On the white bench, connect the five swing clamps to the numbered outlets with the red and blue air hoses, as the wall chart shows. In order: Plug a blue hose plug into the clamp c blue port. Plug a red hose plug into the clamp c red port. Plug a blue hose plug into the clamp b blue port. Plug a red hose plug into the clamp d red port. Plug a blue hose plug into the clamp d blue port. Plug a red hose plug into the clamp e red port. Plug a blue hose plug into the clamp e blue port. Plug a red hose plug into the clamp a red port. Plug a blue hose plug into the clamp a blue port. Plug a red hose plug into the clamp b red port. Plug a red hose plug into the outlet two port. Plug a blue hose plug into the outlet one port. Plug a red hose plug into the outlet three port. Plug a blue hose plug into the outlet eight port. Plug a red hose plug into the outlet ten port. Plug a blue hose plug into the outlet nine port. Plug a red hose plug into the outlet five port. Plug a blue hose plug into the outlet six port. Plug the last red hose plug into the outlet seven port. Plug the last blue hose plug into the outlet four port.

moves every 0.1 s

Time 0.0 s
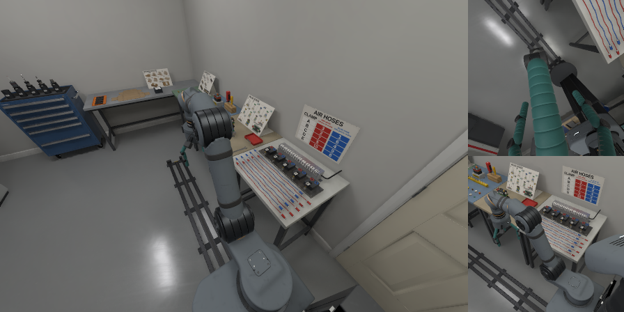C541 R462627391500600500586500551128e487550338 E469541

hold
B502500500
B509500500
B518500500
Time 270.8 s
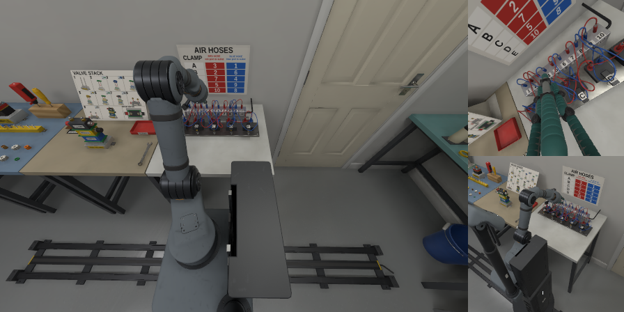C552 R460619444501568573599492506022e458544339 E411552

R507487467497481481500
R506491473497484484500
R505494479498489488500
R504496484499493493500
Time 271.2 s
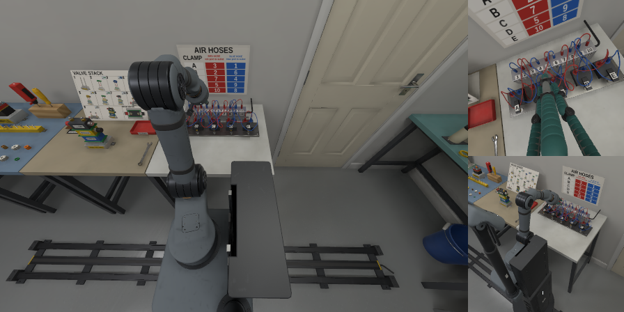C552 R462615433501570572592471526022e463540327 E411552

R502498491
R501500497499499499500
hold
hold
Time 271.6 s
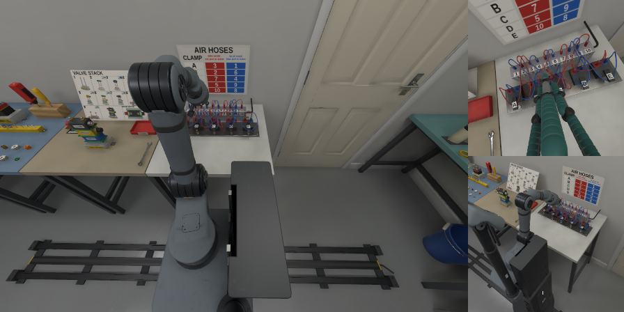C552 R463615431501570571591470528022e464539325 E411552

hold
hold
hold
hold
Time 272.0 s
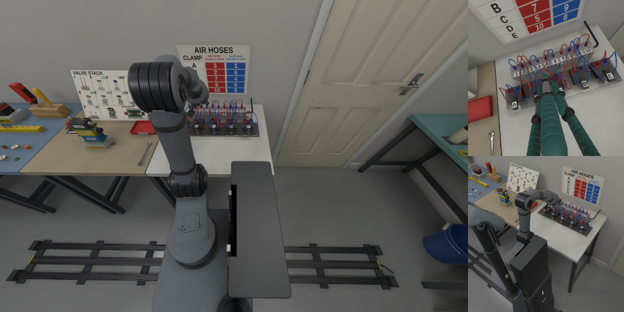C552 R463615431501570571591470528022e464539325 E411552

hold
hold
hold
hold
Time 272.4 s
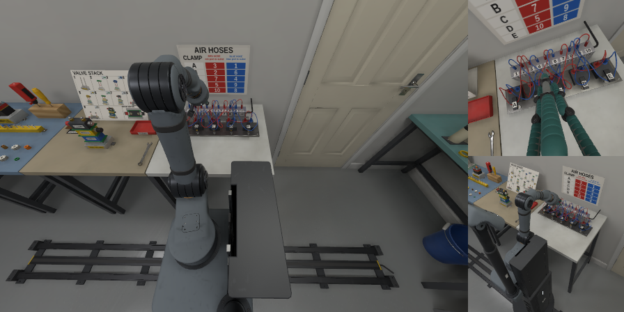C552 R463615431501570571591470528022e464539325 E411552

done
